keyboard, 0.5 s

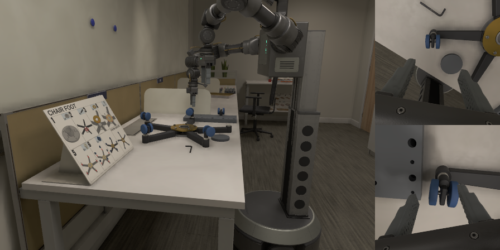R 37 295 1832, -1 100 0, 16 0 -99, 59. L 88 98 1315, 0 100 0, -23 0 97, 65. Base. Camera 429, 0 24 97, 100 0 0

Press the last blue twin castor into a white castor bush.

R> d41 f1 w25 q47
